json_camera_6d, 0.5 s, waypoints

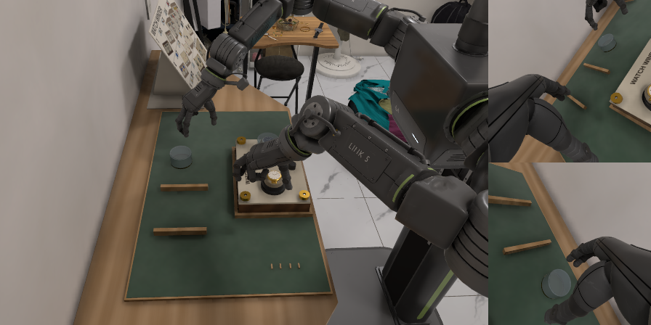R -115 -92 980, -2 74 67, -84 35 -41, 71, tips 12 -3 104, 20 81 106, 5 81 105, -8 34 55, -18 33 48. L 39 35 755, -2 74 67, 95 22 -21, 81, tips 13 11 103, 20 -89 104, 6 -90 106, -8 -34 55, -18 -33 50. Base. Camera 1539, 3 -75 -67
{"right": {"position": [-0.115, -0.092, 0.980], "rotation": [0.544, 0.569, -0.616, -0.839, 0.353, -0.415], "gripper": 0.071, "thumb": [0.012, -0.003, 0.104], "index": [0.020, 0.081, 0.106], "middle": [0.005, 0.081, 0.105], "ring": [-0.008, 0.034, 0.055], "little": [-0.018, 0.033, 0.048]}, "left": {"position": [0.039, 0.035, 0.755], "rotation": [0.301, -0.631, 0.715, 0.953, 0.218, -0.208], "gripper": 0.081, "thumb": [0.013, 0.011, 0.103], "index": [0.020, -0.089, 0.104], "middle": [0.006, -0.090, 0.106], "ring": [-0.008, -0.034, 0.055], "little": [-0.018, -0.033, 0.050]}, "base": [0.000, 0.000, 0.000]}

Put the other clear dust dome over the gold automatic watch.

{"right": {"position": [-0.174, -0.046, 1.023], "rotation": [0.388, 0.626, -0.676, -0.921, 0.238, -0.308], "gripper": 0.071, "thumb": [0.012, -0.003, 0.104], "index": [0.020, 0.081, 0.106], "middle": [0.005, 0.081, 0.105], "ring": [-0.008, 0.034, 0.055], "little": [-0.018, 0.033, 0.049]}, "left": {"position": [0.039, 0.035, 0.755], "rotation": [0.301, -0.632, 0.714, 0.953, 0.218, -0.209], "gripper": 0.081, "thumb": [0.013, 0.011, 0.104], "index": [0.020, -0.090, 0.104], "middle": [0.005, -0.090, 0.106], "ring": [-0.008, -0.034, 0.055], "little": [-0.018, -0.033, 0.050]}, "base": [0.000, 0.000, 0.000]}
